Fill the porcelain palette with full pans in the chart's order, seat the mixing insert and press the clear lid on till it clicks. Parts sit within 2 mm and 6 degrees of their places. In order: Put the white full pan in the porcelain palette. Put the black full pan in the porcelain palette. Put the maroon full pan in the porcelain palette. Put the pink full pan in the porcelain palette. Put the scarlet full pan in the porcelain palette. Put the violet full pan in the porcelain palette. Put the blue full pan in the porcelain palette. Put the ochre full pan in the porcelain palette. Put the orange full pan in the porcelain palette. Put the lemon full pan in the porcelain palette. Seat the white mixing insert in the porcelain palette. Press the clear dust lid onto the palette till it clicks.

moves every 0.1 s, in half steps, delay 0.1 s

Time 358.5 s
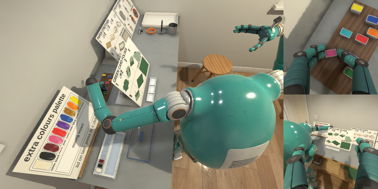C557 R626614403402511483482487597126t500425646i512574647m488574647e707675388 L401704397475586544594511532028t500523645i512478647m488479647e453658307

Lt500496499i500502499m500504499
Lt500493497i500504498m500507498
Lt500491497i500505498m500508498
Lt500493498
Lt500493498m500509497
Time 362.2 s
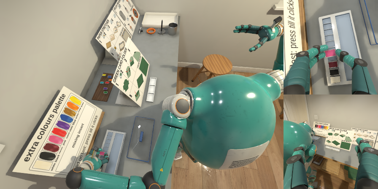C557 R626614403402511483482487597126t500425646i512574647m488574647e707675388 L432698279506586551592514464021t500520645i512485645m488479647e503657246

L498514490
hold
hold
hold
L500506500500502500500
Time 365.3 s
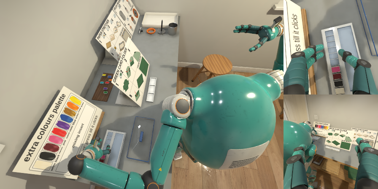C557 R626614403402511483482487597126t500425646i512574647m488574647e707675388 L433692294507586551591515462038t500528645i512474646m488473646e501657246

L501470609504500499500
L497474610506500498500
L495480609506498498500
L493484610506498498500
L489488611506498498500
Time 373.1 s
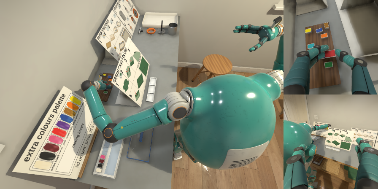C557 R626614403402511483482487597126t500425646i512574647m488574647e707675388 L424689394514577563591515462020t500519644i512487645m488478646e456658297

L519476392
L521482391
L523488393500500500500
L523494393500496500500
L524500395500494500500
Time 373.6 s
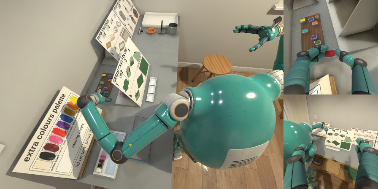C557 R626614403402511483482487597126t500425646i512574647m488574647e707675388 L429684365514576563590516460020t500519644i512487645m488478646e467660275

L523504393500494500500
L523506393500494500500
L521508393500494500500
L517510393500494500500
L512514392500494500500
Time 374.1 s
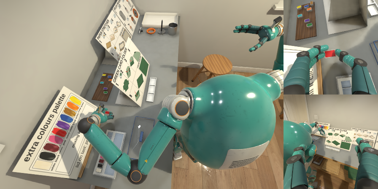C557 R626614403402511483482487597126t500425646i512574647m488574647e707675388 L435686333509576564593517467020t500519644i512487645m488478646e490663254

L508516392500496500500
L504518393500498500500
L501520395
L495522393
L490522395500502500500
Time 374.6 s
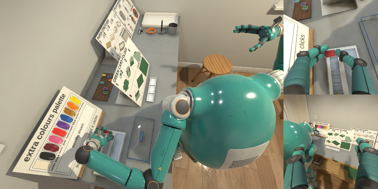C557 R626614403402511483482487597126t500425646i512574647m488574647e707675388 L436691306507576565593518469020t500519644i512487645m488478646e502663248

L487524404
L486526420498502501500
L488526440498502501500
L489524461
L494520479500502500500
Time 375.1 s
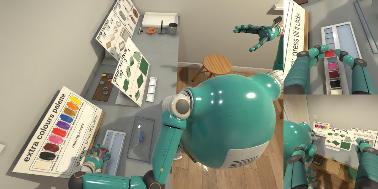C557 R626614403402511483482487597126t500425646i512574647m488574647e707675388 L433697284508576565593518467020t500519644i512487645m488478646e504661247

L498514490
L499506496498500501500
hold
hold
L501508502
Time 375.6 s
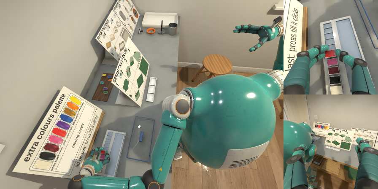C557 R626614403402511483482487597126t500425646i512574647m488574647e707675388 L432700282508576564593518467020t500519644i512487645m488478646e503661247

L503514501
L503512501
L500508500
L500508500
L500508500
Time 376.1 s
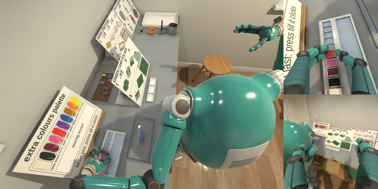C557 R626614403402511483482487597126t500425646i512574647m488574647e707675388 L433703282508576564593518467020t500519644i512487645m488478646e503663248

hold
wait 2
Lt500497500m500505499
Lt500499500m500501500
Lt500502500i500498500m500498500
Lt500503500i500497500m500497500
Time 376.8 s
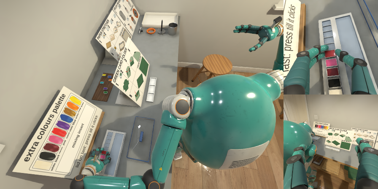C557 R626614403402511483482487597126t500425646i512574647m488574647e707675388 L433703282508576564593518467020t500520645i512487645m488478647e503663248

Li500497500
Lt500502500
Lt500502500m500501500
Li500499500
L501496502t500505500i500493501m500499500
L500486506t500507501i500492502
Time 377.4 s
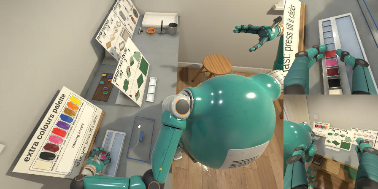C557 R626614403402511483482487597126t500425646i512574647m488574647e707675388 L433703282508576564593518467026t500522645i512484645m488476647e503663248

L502474516498500501500t500505501i500492502m500498500
L501466532497500499500t500502501i500495501
L502464551
L503464570498500501500i500498500
L502466585497500499500
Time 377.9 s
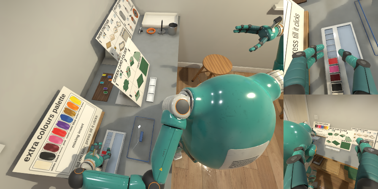C557 R626614403402511483482487597126t500425646i512574647m488574647e707675388 L433696289509577563593517466037t500528646i512475646m488474647e503661247

L500468596497500499500
L501474603496500500500
L499480603496500500500
L497484604496500500500
L498486606
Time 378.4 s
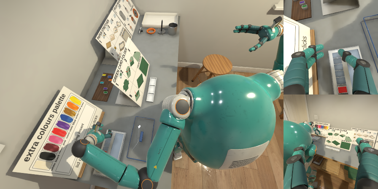C557 R626614403402511483482487597126t500425646i512574647m488574647e707675388 L433688315509580560593516466037t500528646i512474646m488474647e495659250

L498490606496502500500
L496494607496502500500
L494496607496500500500
L491500606496500500500
L489504605496500501500
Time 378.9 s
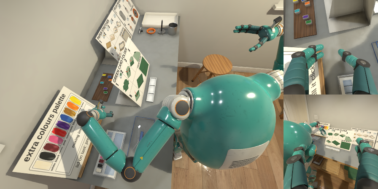C557 R626614403402511483482487597126t500425646i512574647m488574647e707675388 L433686344510582556592513464037t500528646i512474646m488474647e479657260

L486506604496500501500
L482510603496500500500
L477514603496500500500
L470518601496500501500
L465522599496502501500
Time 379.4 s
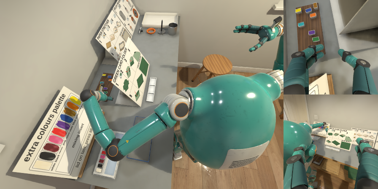C557 R626614403402511483482487597126t500425646i512574647m488574647e707675388 L428688372510585552592511463037t500528646i512474646m488474647e462653280

L463526589
L463528576498500501500
L464528563
L470526546
L481524529500500500500
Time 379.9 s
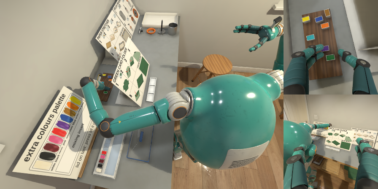C557 R626614403402511483482487597126t500425646i512574647m488574647e707675388 L419695395511586550592511462037t500528646i512474646m488474647e453650302

L490518514e496498519
L496512506
hold
hold
hold
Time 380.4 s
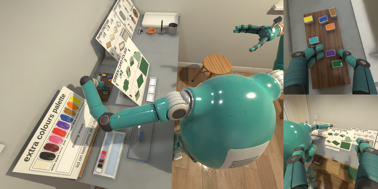C557 R626614403402511483482487597126t500425646i512574647m488574647e707675388 L416699399511586550592511462037t500528646i512474646m488474647e452650308

L498508501
L499516503
L499520503
L500518500
L500514500500498500500
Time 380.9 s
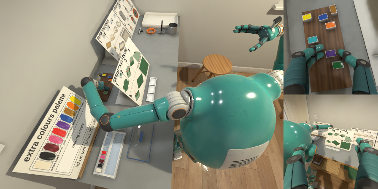C557 R626614403402511483482487597126t500425646i512574647m488574647e707675388 L416702399510586550592511462037t500528646i512474646m488474647e452652308

L500510500
hold
hold
Lt500495500i500504500m500505500
Li500505500
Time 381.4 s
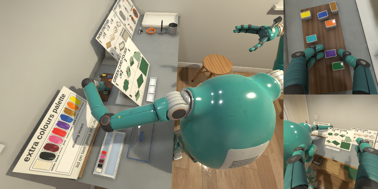C557 R626614403402511483482487597126t500425646i512574647m488574647e707675388 L416704399510586550592511463037t500528646i512474646m488474647e452653308

Lt500494500m500505500
Lt500495500i500505500m500505500
Lt500498500i500501500m500501500
Lt500496499i500502500m500504499
Lt500493497i500504499m500506498
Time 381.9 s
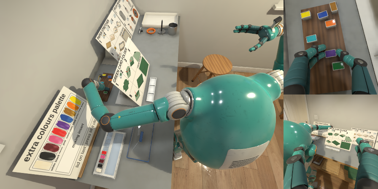C557 R626614403402511483482487597126t500425646i512574647m488574647e707675388 L416704399510586550592511463026t500522646i512480646m488478647e452653308

Lt500492496i500505498m500508497
Lt500493497
Lt500493498i500504499m500510497
hold
hold
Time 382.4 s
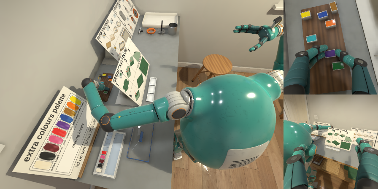C557 R626614403402511483482487597126t500425646i512574647m488574647e707675388 L416704399510586550592511463021t500519644i512485645m488478647e452653308

L502494499
L504486494
L511476485
L517468472
L527462453
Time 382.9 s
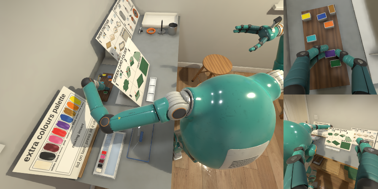C557 R626614403402511483482487597126t500425646i512574647m488574647e707675388 L417700397510586550592511463020t500519645i512486645m488478647e452651306

L537462434
L540466420498500501500
L539468412
L535474407500500500500
L529478403
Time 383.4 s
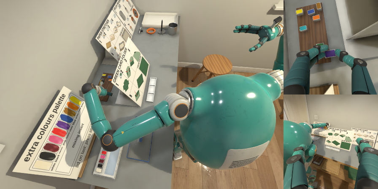C557 R626614403402511483482487597126t500425646i512574647m488574647e707675388 L427691377509586550592512463020t500519645i512486645m488478647e458650286

L524484401500502500500
L522488400
L516492397500500500500
L512496397
L508502396500500500500
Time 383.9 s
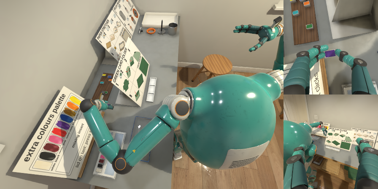C557 R626614403402511483482487597126t500425646i512574647m488574647e707675388 L433687350508586550592513463020t500519645i512486645m488478647e472653265

L506504399
L505508400
L503510396500500500500
L503512396
L503516396501500502500
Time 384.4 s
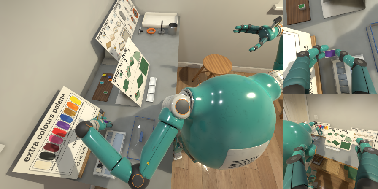C557 R626614403402511483482487597126t500425646i512574647m488574647e707675388 L434689322508586550592513464020t500519645i512486645m488478647e489655252

L503518400
L501522401
L498524411
L499526423498500501500
L498526443
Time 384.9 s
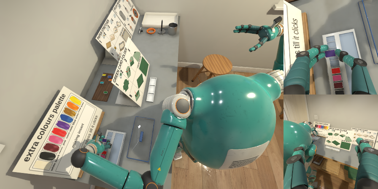C557 R626614403402511483482487597126t500425646i512574647m488574647e707675388 L434695296507586551592514464020t500519645i512486645m488478647e501655246

L498524460
L498520479
L499514492
hold
L499502503
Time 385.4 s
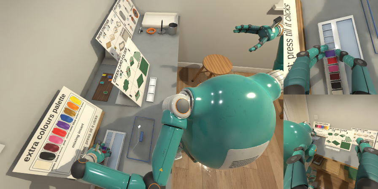C557 R626614403402511483482487597126t500425646i512574647m488574647e707675388 L433700288507586550592514463020t500519645i512486645m488478647e503657245

Lt500494499m500511497
hold
L500500500
L501506502500502500500
L503512501501502502500
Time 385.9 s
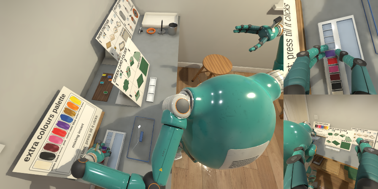C557 R626614403402511483482487597126t500425646i512574647m488574647e707675388 L433700289507586550592514463020t500520646i512486645m488479647e503657245

L501512502
L500508500
L500508500t500494498
L500508500i500499500
hold
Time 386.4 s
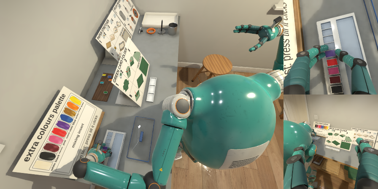C557 R626614403402511483482487597126t500425646i512574647m488574647e707675388 L434703289506586550592515463020t500520646i512486645m488479647e504658246

hold
L500498500
L500496500t500493498i500501500m500512497
L500496500500502500500
L499498498499504498500
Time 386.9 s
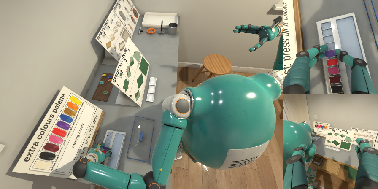C557 R626614403402511483482487597126t500425646i512574647m488574647e707675388 L434702289507586550591515462020t500520646i512486645m488479647e504658246

L499502498m500511497
L500506500t500494498m500510497
Lt500495498i500499500m500509497
hold
Lt500496499i500498501
Lt500495499i500499501m500510497
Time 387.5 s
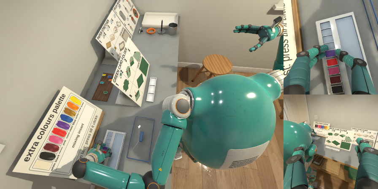C557 R626614403402511483482487597126t500425646i512574647m488574647e707675388 L434703289508586550591514461020t500520645i512486645m488479647e503658246

Li500501500m500508498
Lt500498499i500501499m500503499
Lt500501500i500500499m500499500
Lt500503500i500498500m500498500
Lt500504500i500496500m500497500
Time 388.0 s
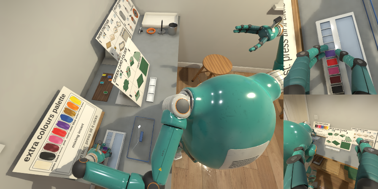C557 R626614403402511483482487597126t500425646i512574647m488574647e707675388 L434703289508586550591514461021t500520645i512486645m488478647e503658246

Lt500504500i500496500m500497500
hold
Lt500503500m500499500
L500500500t500506501i500495501m500498500
L501492504t500507500i500494501
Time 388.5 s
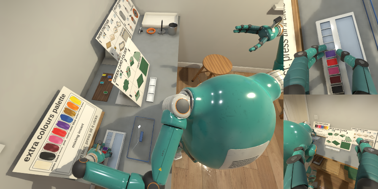C557 R626614403402511483482487597126t500425646i512574647m488574647e707675388 L434703289508586550591514461028t500523645i512481645m488474647e503658246

L502482512i500494501m500499499
L504474526t500502500i500495501
L505468541t500499500
L508464559503500501500i500498501
L507462574504498500500
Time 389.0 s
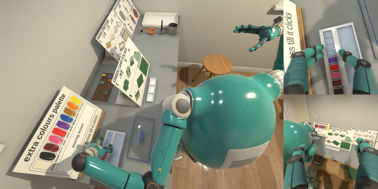C557 R626614403402511483482487597126t500425646i512574647m488574647e707675388 L435697295508586550591514461038t500529645i512474646m488473646e502656246

L506464588506498498500t500499500
L504466595506498498500
L501472598506498498500
L497476600507500497500
L494480601507500497500
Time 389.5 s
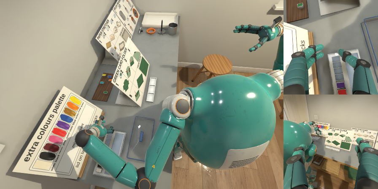C557 R626614403402511483482487597126t500425646i512574647m488574647e707675388 L436688320508584554592515463037t500528645i512474647m488473646e495655249

L490484602508498499500
L487488601510498498500
L485490600510500498500
L481494601510500498500
L479500602509498496500
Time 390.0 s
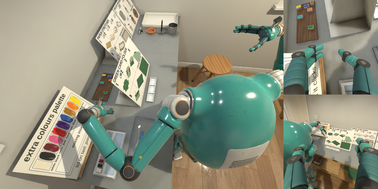C557 R626614403402511483482487597126t500425646i512574647m488574647e707675388 L433684348510579560592516465037t500528645i512474647m488473646e480657260

L477504601509498496500
L477504601510498498500
L477508601510498498500
L477512601510498498500
L478514598510498498500
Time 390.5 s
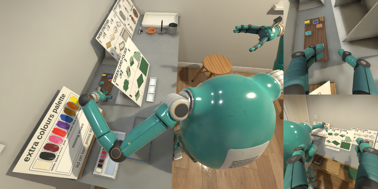C557 R626614403402511483482487597126t500425646i512574647m488574647e707675388 L427685376511573567593515467037t500528645i512474647m488473646e466659277

L480514600510496498500
L483516601508494499500
L484520603508494499500e474504572
L485524602508494499500
L488526599508492499500
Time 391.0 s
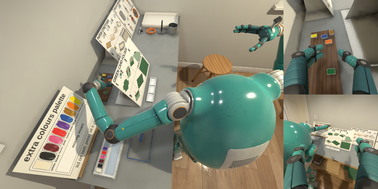C557 R626614403402511483482487597126t500425646i512574647m488574647e707675388 L422689404510568573595516472037t500528645i512474647m488473646e457661297

L491526589506492500500
L493526578504492500500
L496526562503492501500
L498526546503494501500
L499522526
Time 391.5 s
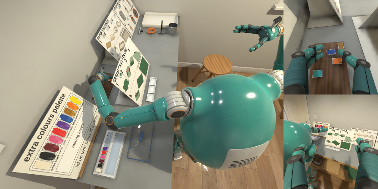C557 R626614403402511483482487597126t500425646i512574647m488574647e707675388 L419696424505564576596517479037t500528645i512474647m488473646e455665315

L500516511
L501508502
hold
hold
hold
L514498508500498500500
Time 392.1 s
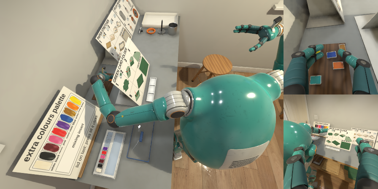C557 R626614403402511483482487597126t500425646i512574647m488574647e707675388 L419698427505564577596517480037t500528645i512474647m488473646e455667318

L527498515
L535502519
L533506519
L520516514
L508520505
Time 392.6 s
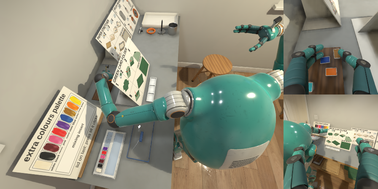C557 R626614403402511483482487597126t500425646i512574647m488574647e707675388 L426699430504564577597517481037t500528645i512474647m488473646e456668318

L500516500
L499508498
L500502496
L499500492
L498500488
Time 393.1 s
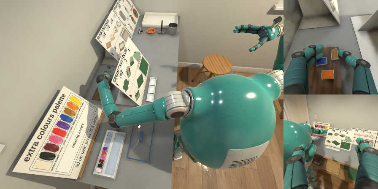C557 R626614403402511483482487597126t500425646i512574647m488574647e707675388 L427702431504564577597517481037t500528645i512474647m488473646e456669318

L498498490
L500490496
L496484500
L473488485
L453494471
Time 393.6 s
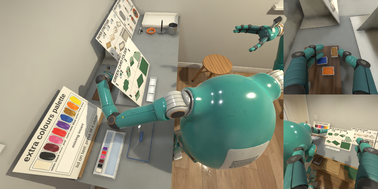C557 R626614403402511483482487597126t500425646i512574647m488574647e707675388 L426700429504564577597517481037t500528645i512474647m488473646e456668316

L463498476
hold
hold
hold
L498504501
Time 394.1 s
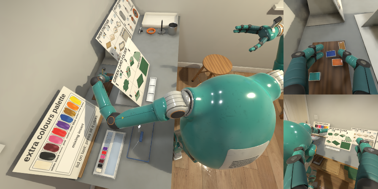C557 R626614403402511483482487597126t500425646i512574647m488574647e707675388 L419699425504564577597517481037t500528645i512474647m488473646e456668316

L496510501
L498516501
L500518500
L500516500500502500500
L500510500
